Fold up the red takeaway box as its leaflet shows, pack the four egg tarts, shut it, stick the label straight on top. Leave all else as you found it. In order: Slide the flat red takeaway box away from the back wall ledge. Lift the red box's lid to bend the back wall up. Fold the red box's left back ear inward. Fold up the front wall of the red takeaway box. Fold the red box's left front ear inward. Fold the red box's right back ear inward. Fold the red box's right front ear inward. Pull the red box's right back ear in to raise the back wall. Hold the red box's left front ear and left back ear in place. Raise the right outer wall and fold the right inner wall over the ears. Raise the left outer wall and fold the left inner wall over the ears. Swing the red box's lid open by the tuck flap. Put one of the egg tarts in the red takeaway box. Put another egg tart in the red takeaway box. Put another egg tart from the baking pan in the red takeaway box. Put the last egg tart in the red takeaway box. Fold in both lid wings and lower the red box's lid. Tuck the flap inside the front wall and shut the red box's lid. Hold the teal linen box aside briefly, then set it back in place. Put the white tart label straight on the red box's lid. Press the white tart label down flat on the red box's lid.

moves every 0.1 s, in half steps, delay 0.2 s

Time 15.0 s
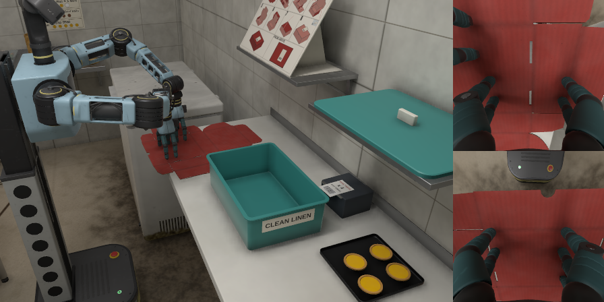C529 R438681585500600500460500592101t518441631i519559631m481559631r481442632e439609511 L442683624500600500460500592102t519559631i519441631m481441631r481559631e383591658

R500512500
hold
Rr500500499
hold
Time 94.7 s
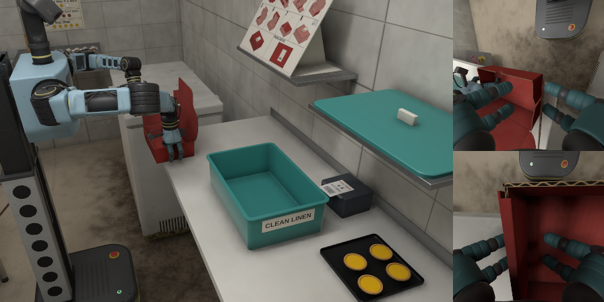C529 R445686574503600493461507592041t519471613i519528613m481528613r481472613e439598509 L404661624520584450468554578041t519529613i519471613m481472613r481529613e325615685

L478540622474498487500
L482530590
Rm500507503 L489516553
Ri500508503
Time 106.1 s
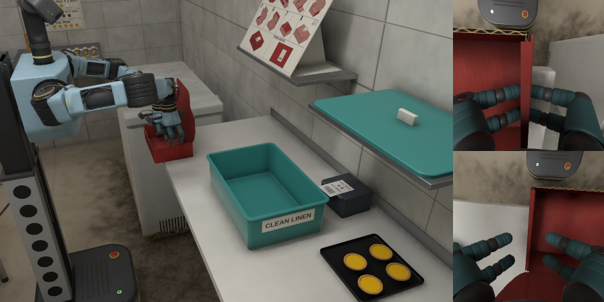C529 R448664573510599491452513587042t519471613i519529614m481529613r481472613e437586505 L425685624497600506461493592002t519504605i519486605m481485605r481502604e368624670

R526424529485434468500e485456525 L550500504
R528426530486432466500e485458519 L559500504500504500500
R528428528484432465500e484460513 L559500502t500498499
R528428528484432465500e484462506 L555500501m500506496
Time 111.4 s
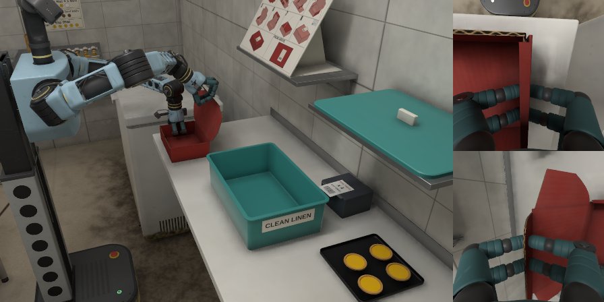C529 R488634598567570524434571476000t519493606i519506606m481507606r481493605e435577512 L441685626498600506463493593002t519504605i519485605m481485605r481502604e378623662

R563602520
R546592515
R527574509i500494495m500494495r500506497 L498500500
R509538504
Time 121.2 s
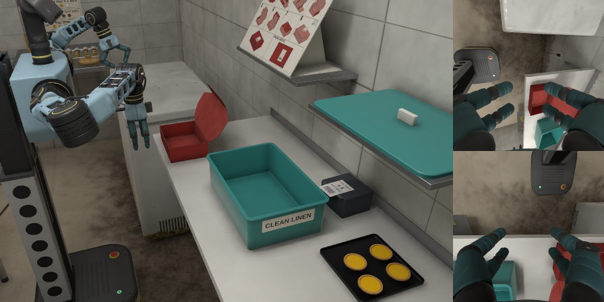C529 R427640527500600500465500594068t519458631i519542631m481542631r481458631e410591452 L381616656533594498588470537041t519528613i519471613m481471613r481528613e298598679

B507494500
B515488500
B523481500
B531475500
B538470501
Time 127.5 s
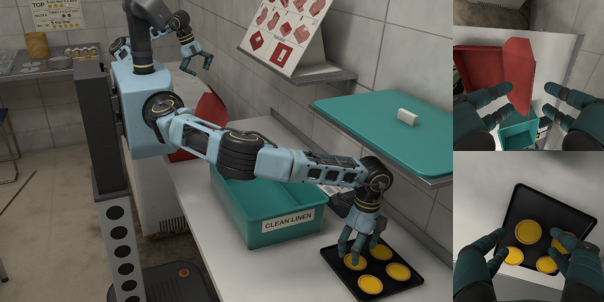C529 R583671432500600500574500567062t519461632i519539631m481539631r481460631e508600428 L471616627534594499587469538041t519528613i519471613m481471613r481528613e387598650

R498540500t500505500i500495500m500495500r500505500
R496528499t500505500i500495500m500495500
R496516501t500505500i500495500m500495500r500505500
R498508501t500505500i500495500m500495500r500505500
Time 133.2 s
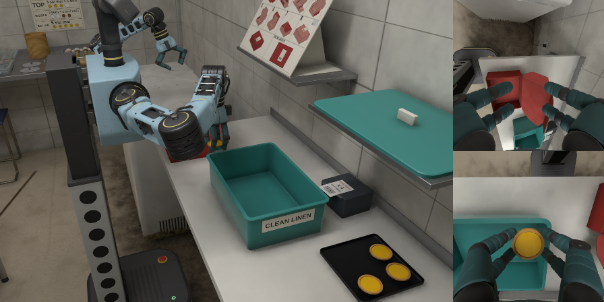C529 R484640524500600500464500593036t519474631i519526631m481528631r481472631e465596452 L436616653534594499588469537041t519528613i519471613m481471613r481528613e350598678

B469548499
B473542499
B478534500
B483526500
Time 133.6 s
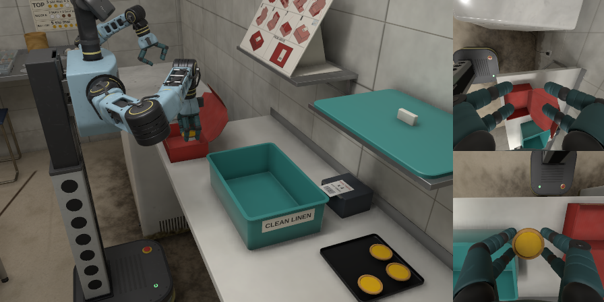C529 R463640540500600500465500594036t519474631i519526631m481528631r481472631e445596467 L415616669534594498588469537041t519528613i519471613m481471613r481528613e331598693

B489517500
R503502495
hold
hold
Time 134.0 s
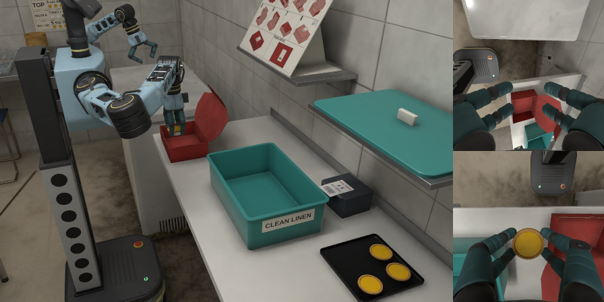C529 R453640547500600500465500594036t519474631i519526631m481528631r481472631e437596472 L405616676534594498588469537041t519528613i519471613m481471613r481528613e323598698

hold
hold
hold
hold
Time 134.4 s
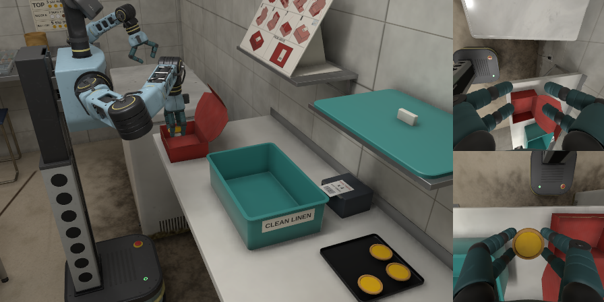C529 R454640546500600500465500594036t519474631i519526631m481528631r481472631e438596472 L407616675533594498588469537041t519528613i519471613m481471613r481528613e323598698

hold
hold
R503510519
R505520545
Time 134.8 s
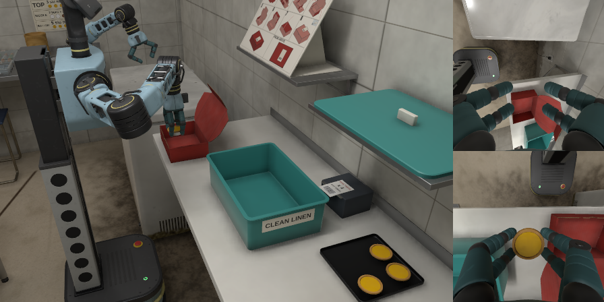C529 R454640546500600500465500594036t519474631i519526631m481528631r481472631e438596472 L407616675534594498588469537041t519528613i519471613m481471613r481528613e323598698

R513534573
R520544596500502500500
R522550609
R523554615
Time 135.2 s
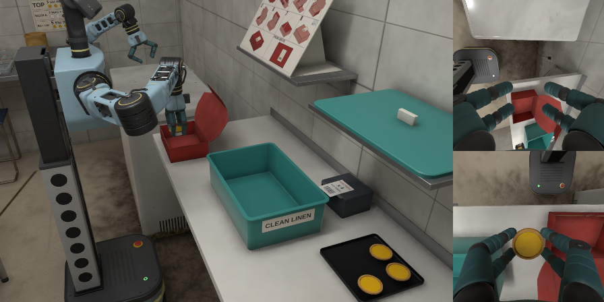C529 R455643553500600500465500594036t519474631i519526631m481528631r481472631e446594480 L406616675534594498588469537041t519528613i519471613m481471613r481528613e323598698

R521556616502502499500e569498612
R521556616502502499500i500497500
R519554614
R519550606502502499500
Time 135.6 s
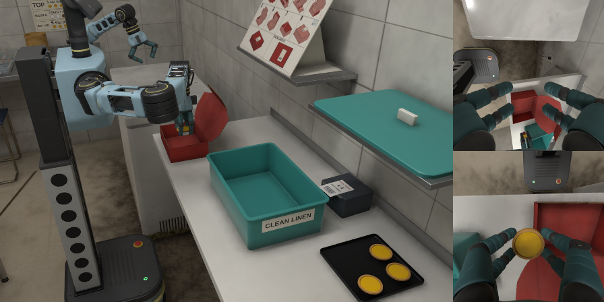C529 R459652571499600499466501594036t519474631i519526631m481528631r481472631e458594498 L407616675534594498588469537041t519528613i519471613m481471613r481528613e323598698

R515542588
R512532567
R506520541
hold
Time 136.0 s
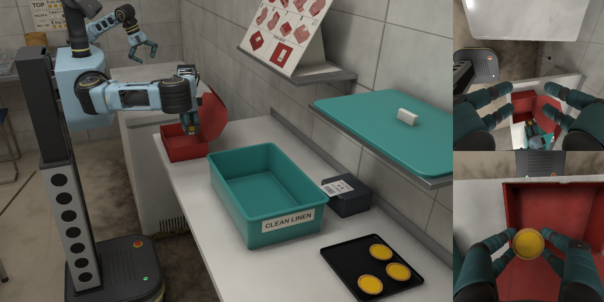C529 R462659588499600499467501594036t519474631i519526631m481528631r481472631e463596513 L407616675534594498588469537041t519528613i519471613m481471613r481528613e323598698

R500502506
hold
hold
hold
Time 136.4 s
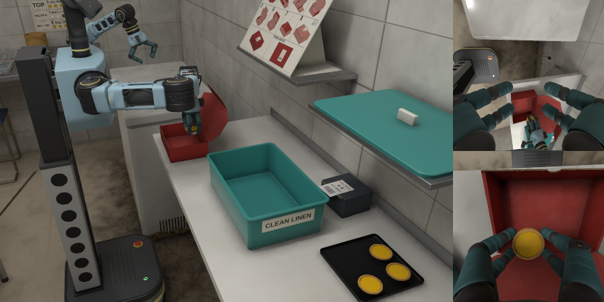C529 R463661591500600500467500594036t519474631i519526631m481528631r481472631e464597515 L406616675534594498588469537041t519528613i519471613m481471613r481528613e323598698

Ri500496499
hold
R501498496
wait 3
R500514500
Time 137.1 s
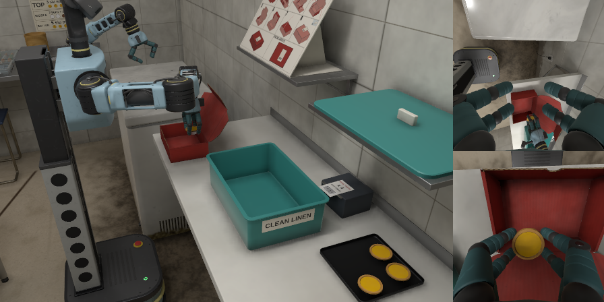C529 R463661591500600500467500594036t519474631i519526631m481528631r481472631e464597515 L406616675534594498588469537041t519528613i519471613m481471613r481528613e323598698

R501530502
R501554502
R500570500
R500576500e504528509
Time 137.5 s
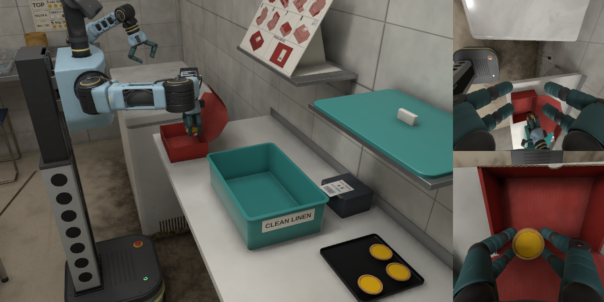C529 R463665592500600500467500594036t519474631i519526631m481528631r481472631e464599516 L406616675534594498588469537041t519528613i519471613m481471613r481528613e323598698

R499572498
R497560497
R497546497
R499532498
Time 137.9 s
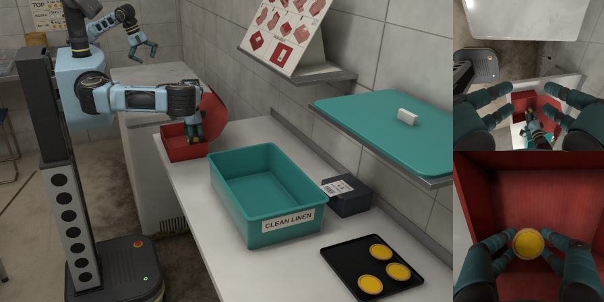C529 R463677592500600500467500594036t519474631i519526631m481528631r481472631e464603518 L406616675534594498588469537041t519528613i519471613m481471613r481528613e323598698

R499520498
R499510498
hold
hold
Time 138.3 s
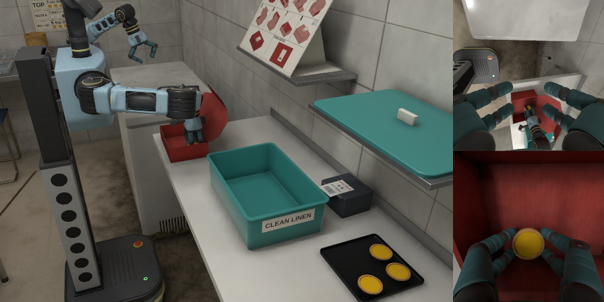C529 R463681592500600500467500594036t519474631i519526631m481528631r481472631e464605518 L406616675534594498588469537041t519528613i519471613m481471613r481528613e323598698

hold
Rt500501500i500498500m500497500r500502500
Rt500499500i500501500m500501500r500501500
Rt500498500i500502500m500502500r500498500
Rt500496500i500504500m500504500r500496500
Rt500489500i500511500m500510500r500489500
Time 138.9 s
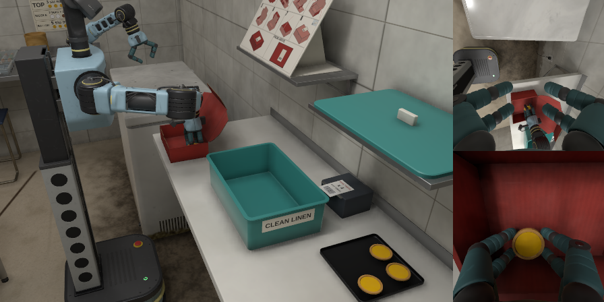C529 R463681592500600500467500594038t519473631i519527631m481529631r481471631e464605518 L406616675534594498588469537041t519528613i519471613m481471613r481528613e323598698

Rt500486500i500514500m500514500r500486500
Rm500510500r500491500
hold
hold
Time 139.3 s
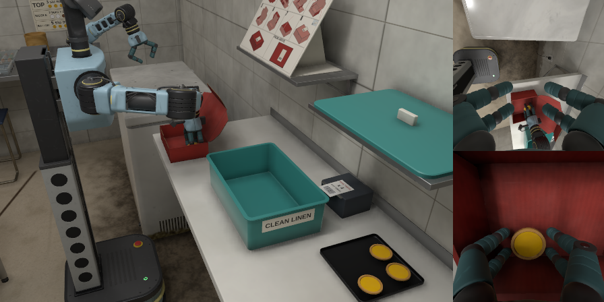C529 R463681592500600500467500594063t519460631i519539631m481540631r481459631e464605518 L406616675534594498588469537041t519528613i519471613m481471613r481528613e323598698

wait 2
R500498498
R500494498
R499492498
R499478498
R499456498
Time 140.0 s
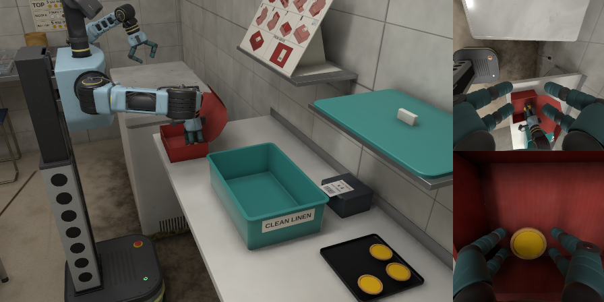C529 R463681592500600500467500594067t519458631i519542631m481542631r481459631e464605518 L406616675534594498588469537041t519528613i519471613m481471613r481528613e323598698

R499428498
R499400498
R495390480e494450476
R486398447e485452443
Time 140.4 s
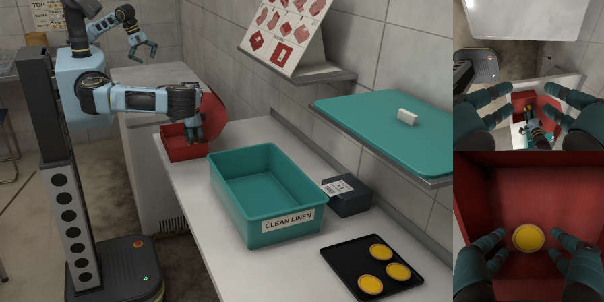C529 R463673592500600500467500594067t519458631i519542631m481542631r481459631e464601517 L406616675534594498588469537041t519528613i519471613m481471613r481528613e323598698

R478414414e475460418
R472426390500498500500
R467434376
R466438370498498501500
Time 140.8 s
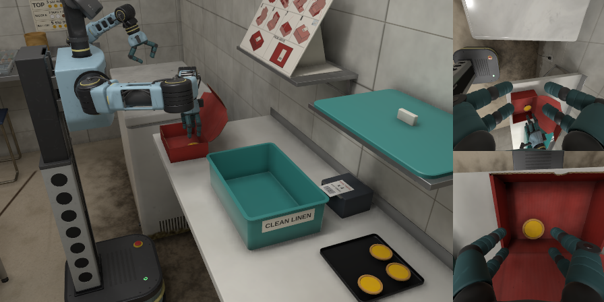C529 R462658584500600501467499594067t519458631i519542631m481542631r481459631e461595505 L406616675534594498588469537041t519528613i519471613m481471613r481528613e323598698

R466440370498498501500
R466440370498498501500
R466444378498498501500
R471452394498498501500
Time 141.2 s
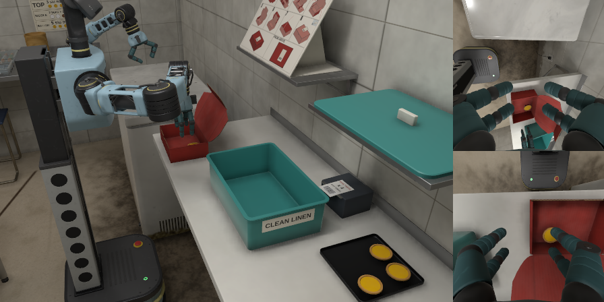C529 R457648565501600501466499594067t519458631i519542631m481542631r481459631e451594485 L406616675534594498588469537041t519528613i519471613m481471613r481528613e323598698

R478466422
R487480453
hold
hold
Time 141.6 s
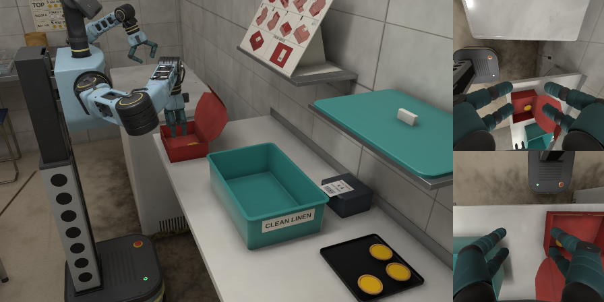C529 R453641549501600501465499594067t519458631i519542631m481542631r481458631e440596474 L406616675534594498588469537041t519528613i519471613m481471613r481528613e323598698

hold
hold
hold
B501498500
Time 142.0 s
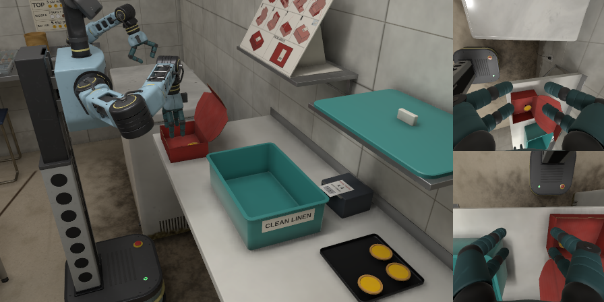C529 R453640548500600500465500594067t519458631i519542631m481542631r481458631e439596473 L407616675534594498588469537041t519528613i519471613m481471613r481528613e323598698

B504492500
B507483500
B511474500
B515466500
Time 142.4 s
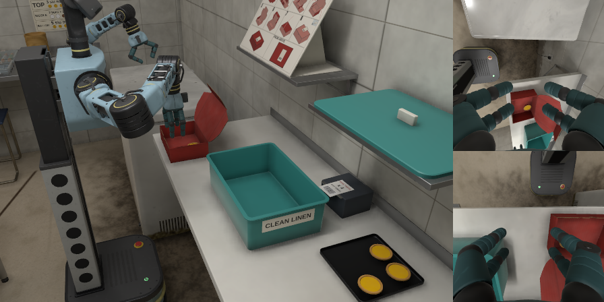C529 R455640546500600500465501594067t519458631i519542631m481542631r481458631e442596471 L408616673534594498588469537041t519528613i519471613m481471613r481528613e326598695

B518458500
B521452500
B524447501
B526442501
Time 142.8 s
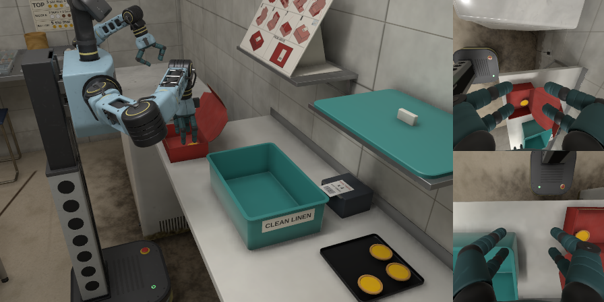C529 R468640531500600500465500594067t519458631i519542631m481542631r481458631e454596457 L422616659534594498588469537041t519528613i519471613m481471613r481528613e339598682

B526439500
B527437500
B528436500
B528437501
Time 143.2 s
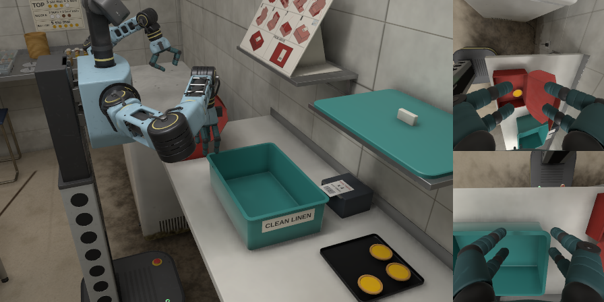C529 R488640511500600500465500594067t519458631i519542631m481542631r481458631e474596437 L442616639534594498588469537041t519528613i519471613m481471613r481528613e359598662

B527439500
B525442500
B523447500
B521453501
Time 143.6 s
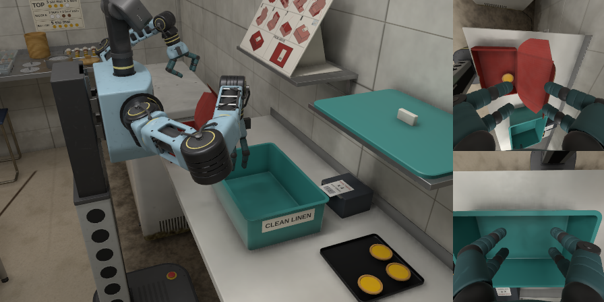C529 R509640490500600500465500594067t519458631i519542631m481542631r481458631e495596416 L462616618534594498588469537041t519528613i519471613m481471613r481528613e379598641

B518459500
B515466500
B511474500
B508482500
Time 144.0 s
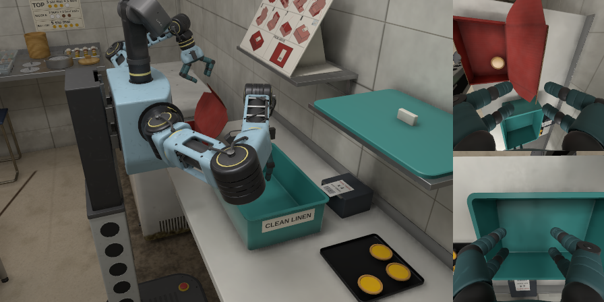C529 R523640476500600500465500594067t519458631i519542631m481542631r481458631e509596402 L476616603534594499588469537041t519528613i519471613m481471613r481528613e392598627

B504491500
hold
hold
hold
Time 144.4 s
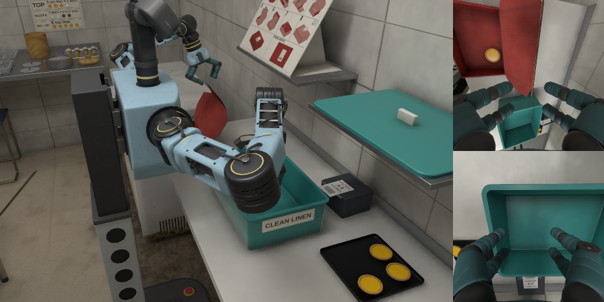C529 R526640472500600500465500593067t519458631i519542631m481542631r481458631e513596398 L480616600534594499588469537041t519528613i519471613m481471613r481528613e396598623

hold
hold
hold
hold
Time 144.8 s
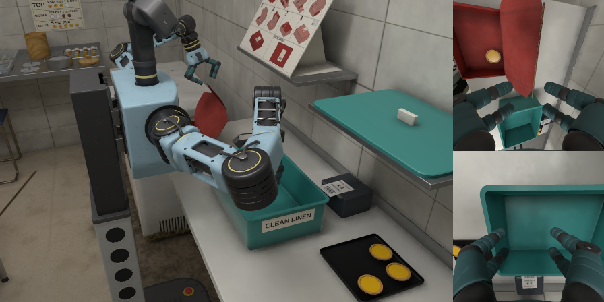C529 R526640473500600500464500593067t519458631i519542631m481542631r481458631e513596399 L479616600534594498588469537041t519528613i519471613m481471613r481528613e396598623

hold
R511498474500492500500
R526498445500484500500
R546500406500474500500
